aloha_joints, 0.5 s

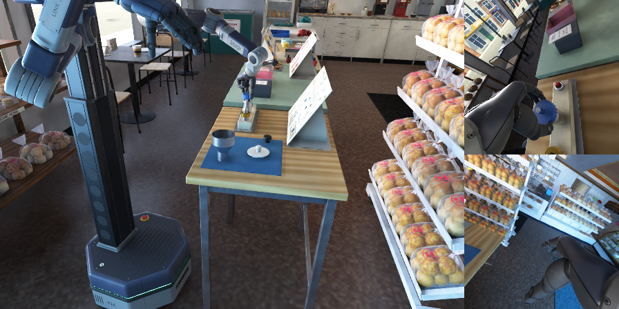R joints 66 77 -33 94 76 -97 12, 492 -359 1322, 17 21 -96, 98 8 19, 96, tips 15 -12 123, 21 106 124, 4 106 125, -13 107 122, -28 104 102. L joints 57 81 -112 72 70 -99 151, 424 461 964, 0 -1 -100, 66 -75 0, 47, tips 16 -15 124, 24 -77 125, 6 -77 125, -10 -43 55, -22 -41 51. Torso joints 708. Base. Camera 849 -998 1460, -28 83 -48, 94 34 2
[0.989, 1.422, -1.952, 1.262, 1.221, -1.725, 2.636, 0.48, 0.016, -0.015, 0.124, 0.024, -0.077, 0.125, 0.006, -0.077, 0.125, -0.010, -0.043, 0.055, -0.022, -0.041, 0.051, 1.146, 1.351, -0.577, 1.634, 1.330, -1.694, 0.214, 1.00, 0.015, -0.012, 0.123, 0.021, 0.106, 0.124, 0.004, 0.106, 0.125, -0.013, 0.107, 0.122, -0.028, 0.104, 0.102, 0.708, 0.000, 0.000, 0.000]

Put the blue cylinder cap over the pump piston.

[1.064, 1.466, -2.101, 1.478, 1.020, -1.494, 2.418, 0.33, 0.018, -0.036, 0.120, 0.023, -0.066, 0.123, 0.006, -0.067, 0.123, -0.010, -0.044, 0.055, -0.021, -0.041, 0.051, 1.146, 1.348, -0.578, 1.636, 1.328, -1.692, 0.214, 1.00, 0.015, -0.012, 0.123, 0.021, 0.106, 0.124, 0.004, 0.106, 0.125, -0.013, 0.107, 0.122, -0.028, 0.104, 0.102, 0.709, 0.000, 0.000, 0.000]
